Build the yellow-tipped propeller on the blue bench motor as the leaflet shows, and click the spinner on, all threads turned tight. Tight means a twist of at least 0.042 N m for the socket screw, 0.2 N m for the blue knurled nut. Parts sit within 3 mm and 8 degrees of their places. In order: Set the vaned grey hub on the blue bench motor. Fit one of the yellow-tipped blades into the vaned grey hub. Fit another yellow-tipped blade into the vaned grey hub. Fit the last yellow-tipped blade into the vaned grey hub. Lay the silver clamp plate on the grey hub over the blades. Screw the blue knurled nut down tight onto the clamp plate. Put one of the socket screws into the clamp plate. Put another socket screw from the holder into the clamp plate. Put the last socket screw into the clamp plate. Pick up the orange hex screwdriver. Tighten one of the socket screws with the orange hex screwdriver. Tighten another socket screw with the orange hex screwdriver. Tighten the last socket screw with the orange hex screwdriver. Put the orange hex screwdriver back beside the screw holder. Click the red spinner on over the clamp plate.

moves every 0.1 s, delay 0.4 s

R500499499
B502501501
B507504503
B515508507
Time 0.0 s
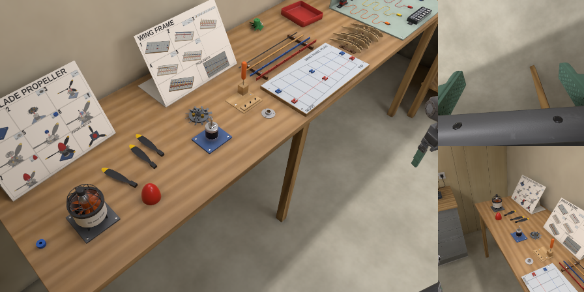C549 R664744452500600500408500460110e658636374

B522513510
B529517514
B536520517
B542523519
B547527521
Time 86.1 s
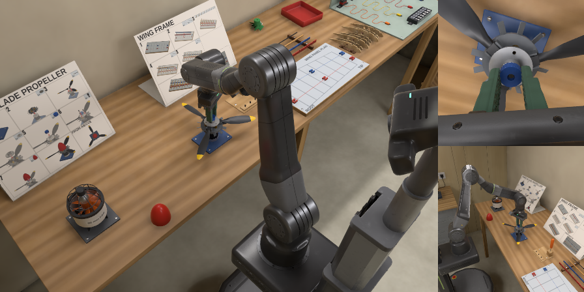C549 R487744499500600500450500414024e521638427

R501500499499557500500
R501500499499557500500
R501500499500557500500
R501500499500557500500
R501500499500557500500
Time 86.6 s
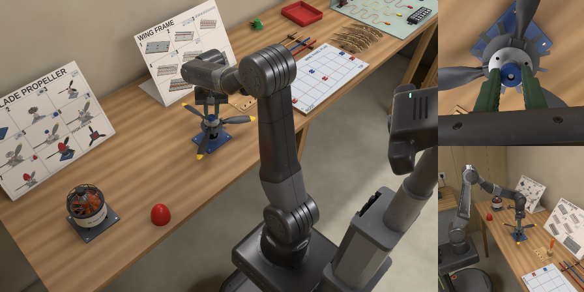C549 R487744499500600500400500502024e521638427

R501500499500557500500
R501500499499557500500
R501500499499557500500
R501500499499558500500
R501500499499554499500
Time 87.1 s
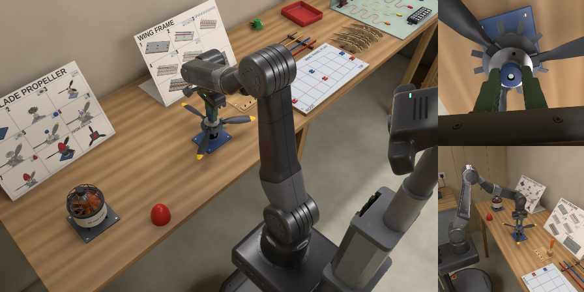C549 R487744499500600500452500588024e521638427

R501500499499534500500
R501500499500512500500
R501500499500502500500
hold
R501500499500500500510
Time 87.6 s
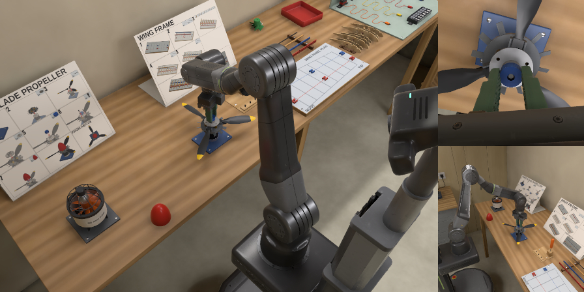C549 R487744499500600500552500586024e521638427

R501500499500500500509
hold
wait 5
R500499499500496500500
R500499499500476500500
R500499500500455500500
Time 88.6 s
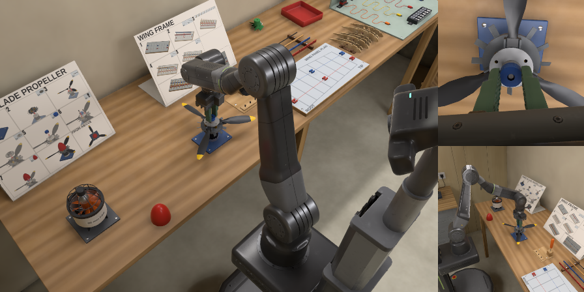C549 R487744499500600500561500579027e521638427

R501499500500445500500
R501499499500443501500
R500499499500443501500
R500500499501443500500
R500500499501443500500
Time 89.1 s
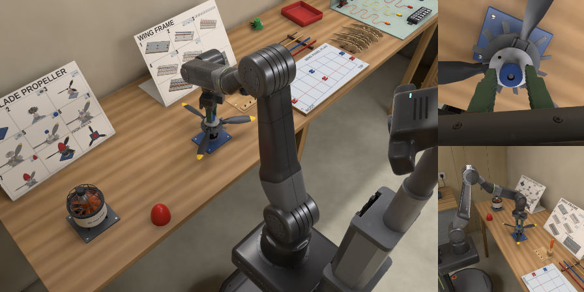C549 R487744499500600500521500598033e521638427

R500499499500443500500
R501499500500443500500
R501500499500443500500
R501499499500443500500
R500499499500443500500
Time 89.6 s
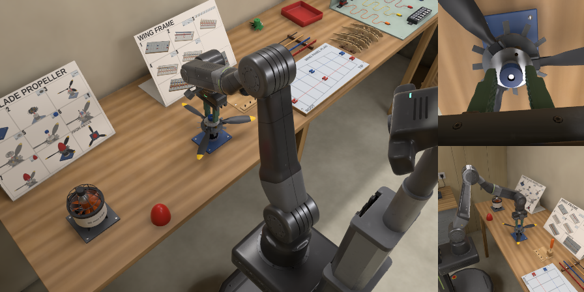C549 R487744498500600500425500566033e521638427

R500499499500443500500
R500500499500443500500
R500500499500443500500
R500499499500443500500
R501499499500443500500
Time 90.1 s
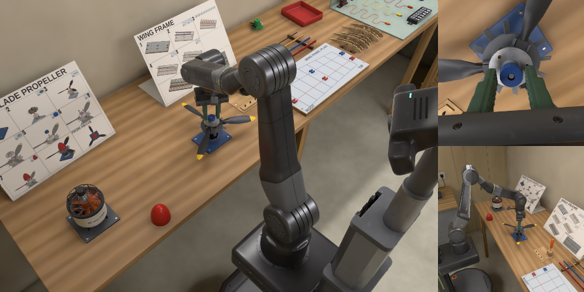C549 R487744499500600500405500468033e521638427

R501499499500443500500
R501500499500443500500
R500499499500442501500
R500499499500442501500
R501499499500443500500
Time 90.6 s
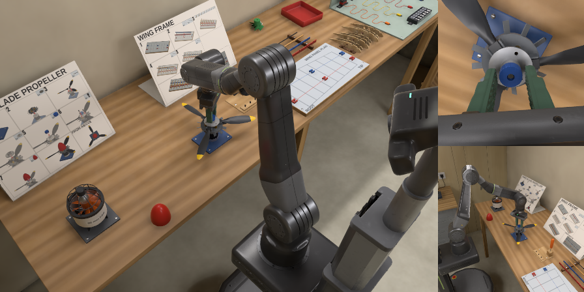C549 R487744499500600500481500402033e521638427

R501500499501443500500
R500500499501443500500
R500499499500443500500
R501499499500447500468
R501499500500466501500
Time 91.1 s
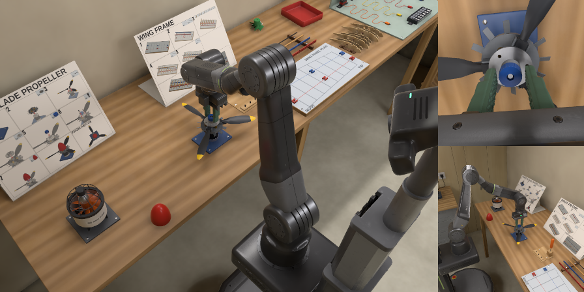C549 R487744498500600499570500428033e521638427

hold
hold
hold
R501500499
R501500499500504500500
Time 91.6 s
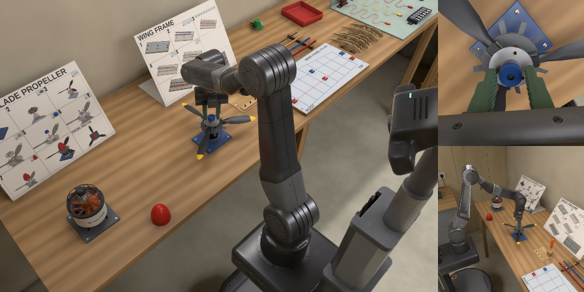C549 R487744499500600500599500513033e521638427

R501500499500523500500
R501500499500545499500
R501500499500555499500
R501500499500557499500
R501500499500557500500
R501500499499557500500
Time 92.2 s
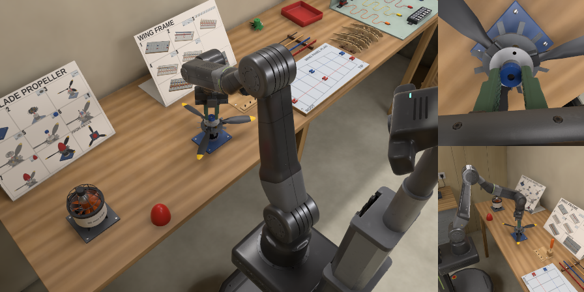C549 R487744499499600500600501499024e521638427

R500500499499557500500
R500500499499557499500
R500500499499557499500
R501500499499557500500
R501500499500557500500
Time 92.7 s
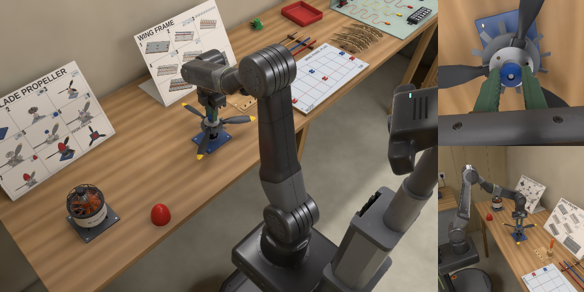C549 R487744499499600500550500414024e521638427

R501500499500558500500
R501500499500558500500
R501500499500557500500
R501500499499557500500
R501500499499557500500
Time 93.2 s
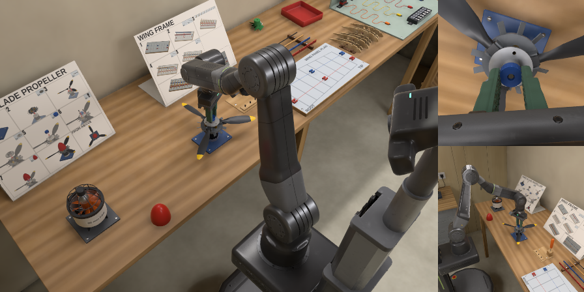C549 R487744499500600500459500409024e521638427

R501500499500557500500
R501500499500557500500
R501500499500557500500
R501500499500557500500
R501500499500557500500
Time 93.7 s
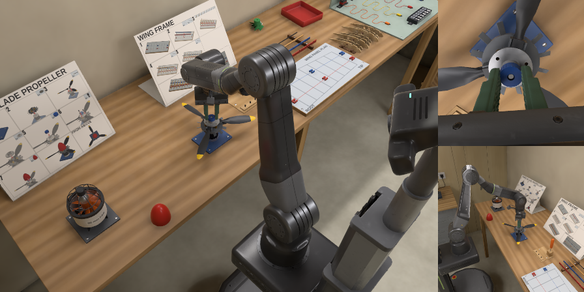C549 R487744499500600500400500502024e521638427

R501500499500557500500
R501500499499558500500
R501500499499558500500
R501500499499557500500
R501500499500553500500
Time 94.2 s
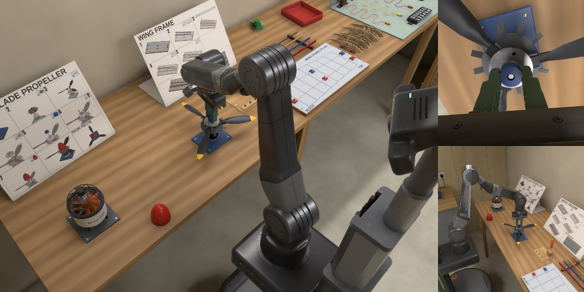C549 R487744499500600500443500582024e521638427

R501500499500534500500
hold
R501500499499502500500
hold
hold
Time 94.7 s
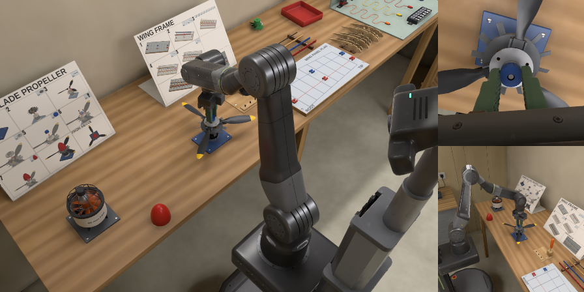C549 R487744499500600500551500586024e521638427

hold
R501500499500500500510
R501500499500500500509
hold
hold
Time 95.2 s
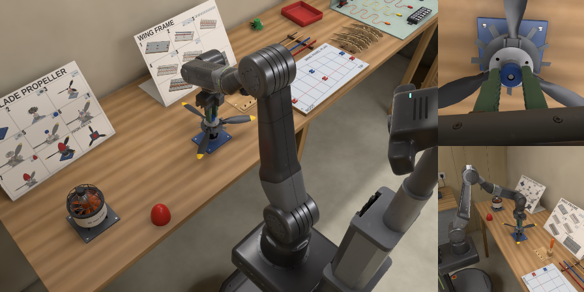C549 R487744499500600500561500579024e521638427

hold
hold
R500499499500496500500
R500499499500475500500
R500499499500454500500
R500499499500444500500
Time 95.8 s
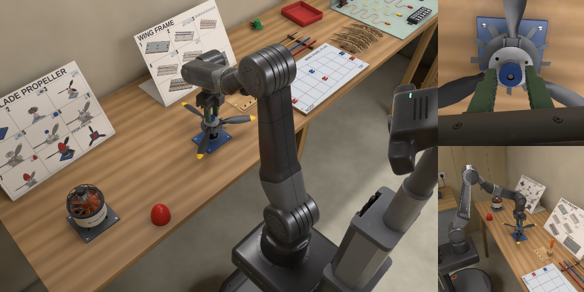C549 R487744499500600500561500579033e521638427

R501499500500441500500
R501500500500441500500
R500500499500441501500
R500499499500441501500
R501499499500441500500
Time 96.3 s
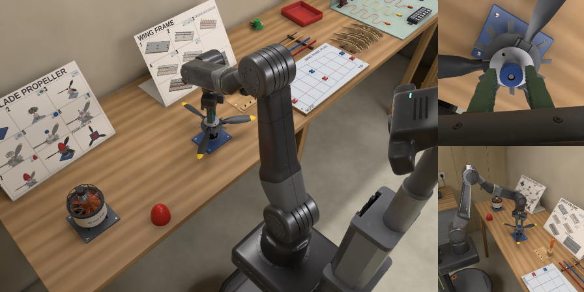C549 R487744498500600500520500598033e521638427

R501499499500441500500
R500500499500441500500
R500499499500441501500
R500499499500441501500
R501499499501441500500
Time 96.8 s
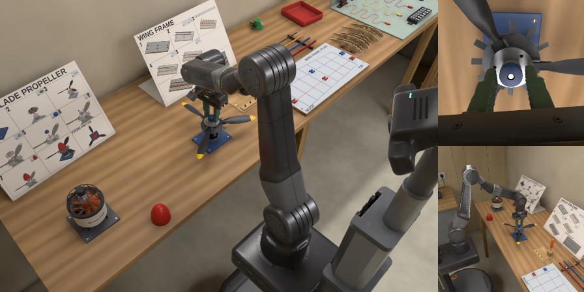C549 R487744499500600500422500563033e521638427

R501500499501441500500
R500500499500441500500
R500499500500441500500
R500499499500441500500
R501499499500445500468
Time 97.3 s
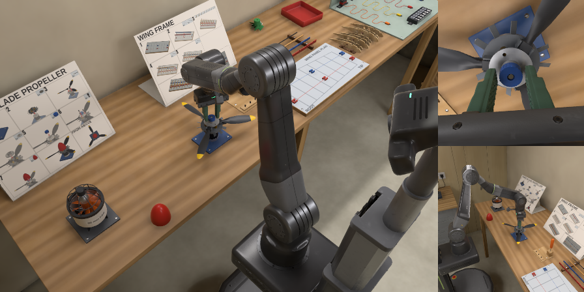C549 R487744499500600500413500450033e521638427

R501500499500465500500
hold
hold
R500499499
hold
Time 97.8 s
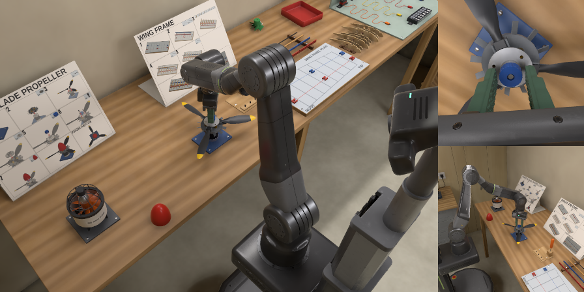C549 R487744499500600500493500400033e521638427

R500499499500504500500
R500499499500523500500
R500499499500545500500
R500499499500556500500
R500499499500557500500
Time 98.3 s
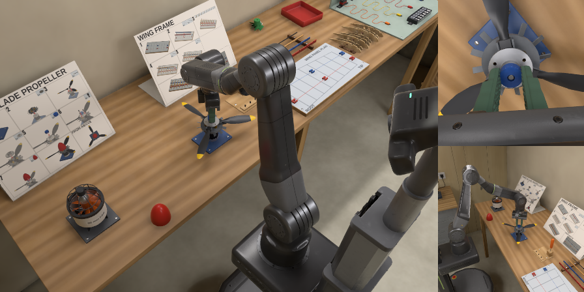C549 R487744499500600499513499401024e521638427

R500499499500557500500
R500499499500558500500
R500499499500558500500
R500499499500557499500
R501499499500557499500
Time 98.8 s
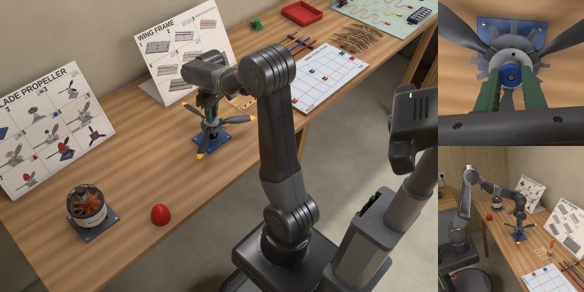C549 R487744499500600500441500419024e521638427

R501499500500558500500
R501499500500558500500
R501499499500558500500
R501499499500557500500
R501499499500555500500
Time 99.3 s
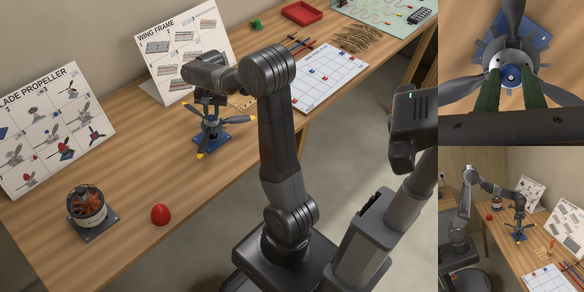C549 R487745498500600500401500512024e521638427

R501499499500541500500
R501499499499525500500
R501499499500518500500
R501499499500517500500
R501499499500517500500
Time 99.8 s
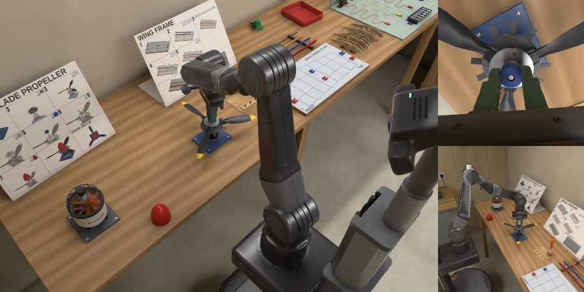C549 R487745499500600500468500595024e521638427

R501499499500517500500
R501499499500512500500
hold
hold
R501499499500502500512
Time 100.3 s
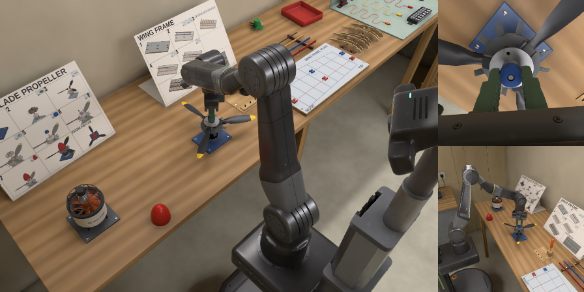C549 R487745499500600500499500600024e521638427

hold
hold
hold
hold
hold
R500490499
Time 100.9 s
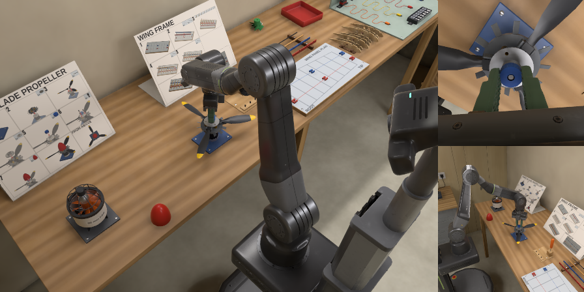C549 R487745499500600500506500600030e521638427

R500482499500499500500
R502481501500497500500
R505486503500493500482
R510493509500483500500
R515500515500473500500
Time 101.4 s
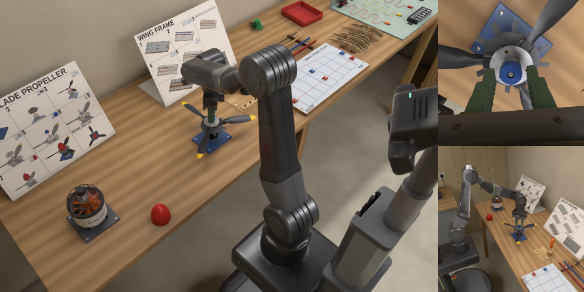C549 R487742499500600500507500600036e522638426

R519505520500466500500
R521507521500463500500
R521510520500461500500
R521512520501461500500
R521513521501462500500
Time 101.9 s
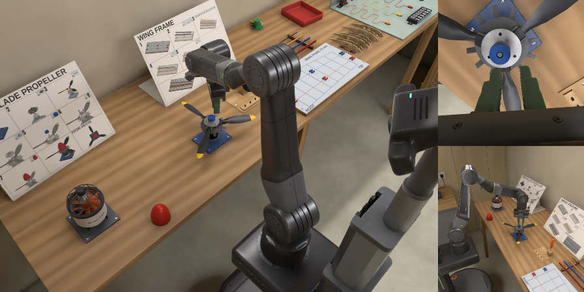C549 R492738504500600500476500597018e524637427

R521513521500462500500
R521514520500461500500
R521514520501461500500
R521514520501461500500
R521513520500462500500
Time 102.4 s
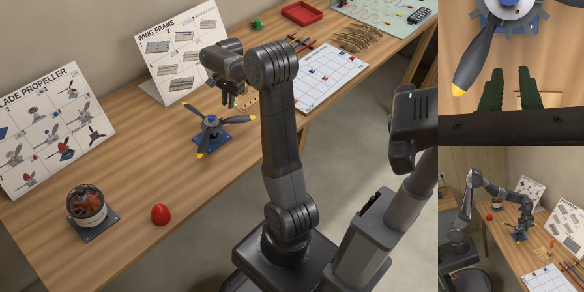C549 R503744515500600499419500558018e524641436

R520513521500462500500
R520514521501461500500
R521514520501462500500
R520512518501464500500
R515509514500472500500
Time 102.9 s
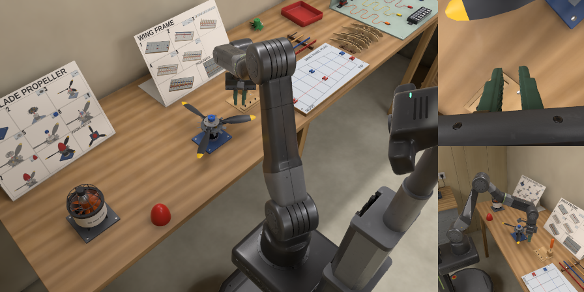C549 R514752527500600499400500491018e526646447

R510506509500481500500
R504502503501490500500
R501500500
hold
hold
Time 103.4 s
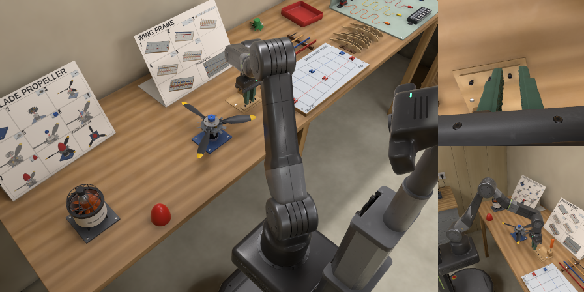C549 R524759537500600499424499435018e528652458

R497505502
R494511505500499500500
R492515506
R493515505500499500500
R496514502
R498510500
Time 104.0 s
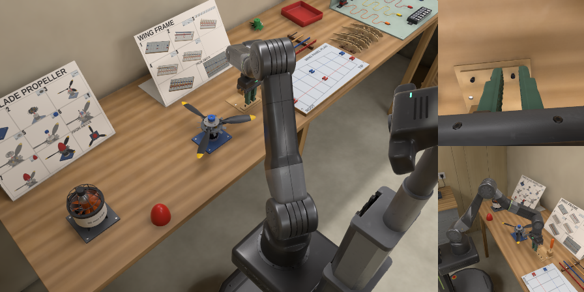C549 R524760538500600500428500431018e528653459

hold
hold
R500499499500500500482
hold
hold
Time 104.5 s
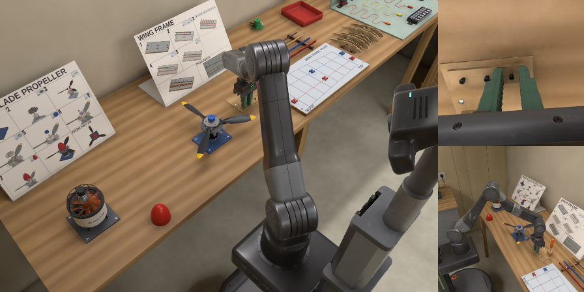C549 R521768541500600499429499430018e526658464

hold
hold
hold
hold
hold
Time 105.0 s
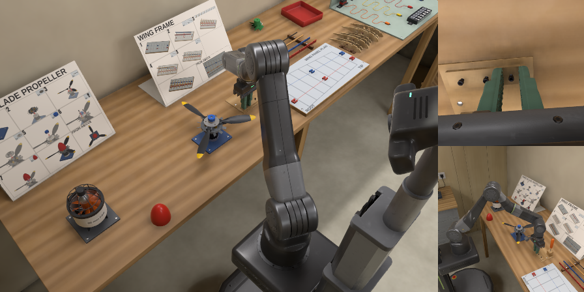C549 R521768541500600499429499430008e526658464

R500493498
R498486496
R492480487501501500500
R485478475500502500500
R477471462500503500500
R471466454500503500500
R469463450500504500500
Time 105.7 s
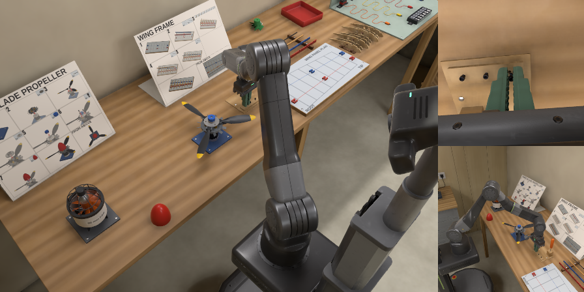C549 R520765540500600500428499430005e526656463

R469464450499504500500
R469466450499504500500
R469469452500504500500
R474477459500503500500
R480486468499503500500
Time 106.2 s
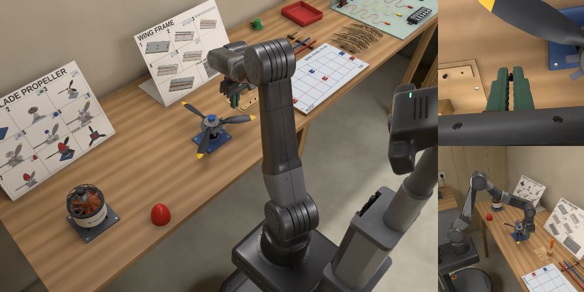C549 R507748518500600501424500435005e524644443

R486496477
R490504483
R495513491500501501500
R499518497
R500513500500500500500
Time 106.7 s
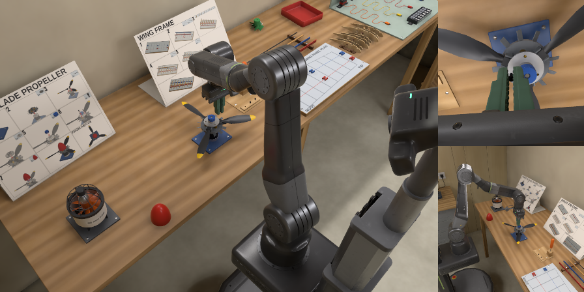C549 R493736497500600500420501439005e526636422

hold
hold
hold
R500504499
R499509498
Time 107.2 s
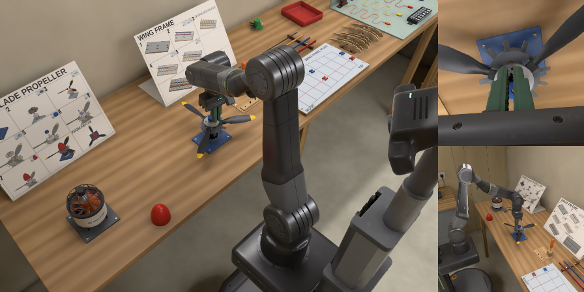C549 R491742494500600500420500440005e525636422

R499509498
R500506499
R502503500
hold
R502500500
hold
